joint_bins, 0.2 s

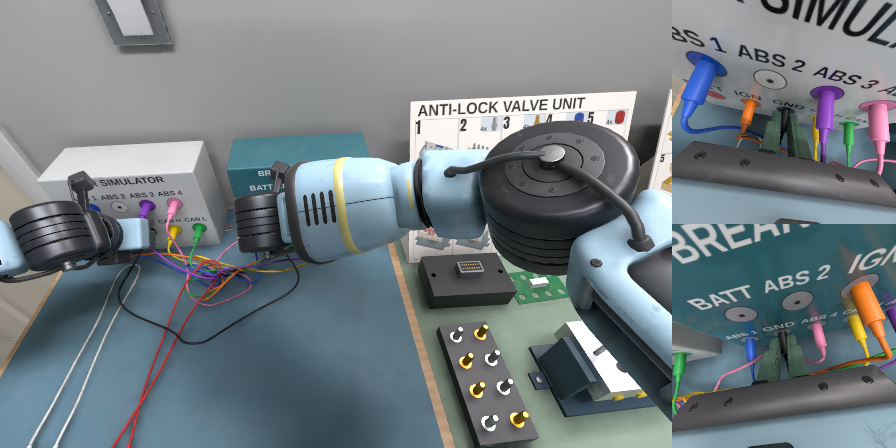R joints 119 -9 -117 70 -125 59 94, 623 108 64, 67 7 -74, 10 -99 0, 11. L joints 108 64 -101 108 -141 53 71, 599 363 64, 66 7 -74, 11 -99 0, 11. Torso joints 408. Base. Head 0 46. Camera 194 0 515, 70 0 -72, 0 -100 0

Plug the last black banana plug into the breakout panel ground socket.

128 127 128 127 129 129 127 53 128 129 128 128 129 127 126 53 128 128 128 128 128 128
